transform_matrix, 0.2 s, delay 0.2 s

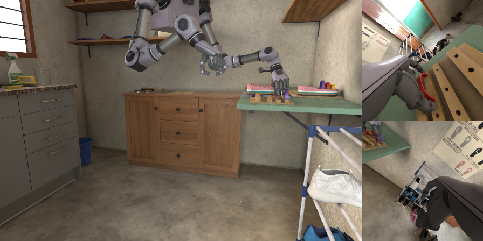R 440 -300 1016, 0 0 -100, 94 34 0, 12, tips 15 27 108, 23 65 110, 5 44 74, -11 40 66, -27 38 59. L 563 200 901, 17 5 -98, -45 89 -3, 53, tips 15 0 124, 25 -92 126, 5 -43 74, -11 -40 66, -27 -37 60. Base. Camera 928 -1146 1049, -59 78 -22, 79 61 0
right matrix: -0.340 0.941 -0.002 0.440 0.941 0.340 0.000 -0.300 0.001 -0.001 -1.000 1.016; gripper: 0.012; thumb: 0.015 0.027 0.108; index: 0.023 0.065 0.110; middle: 0.005 0.044 0.074; ring: -0.011 0.040 0.066; little: -0.027 0.038 0.059
left matrix: -0.876 -0.452 0.169 0.563 -0.451 0.891 0.047 0.200 -0.172 -0.035 -0.984 0.901; gripper: 0.053; thumb: 0.015 0.000 0.124; index: 0.025 -0.092 0.126; middle: 0.005 -0.043 0.074; ring: -0.011 -0.040 0.066; little: -0.027 -0.037 0.060
base: 0.000 0.000 0.000

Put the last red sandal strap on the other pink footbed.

right matrix: -0.341 0.940 -0.001 0.440 0.940 0.341 0.001 -0.300 0.001 0.000 -1.000 1.016; little: -0.027 0.037 0.059
left matrix: -0.876 -0.452 0.169 0.563 -0.451 0.891 0.048 0.200 -0.172 -0.035 -0.984 0.901; gripper: 0.029; thumb: 0.015 -0.014 0.124; index: 0.023 -0.079 0.126; middle: 0.005 -0.044 0.074; little: -0.027 -0.038 0.060
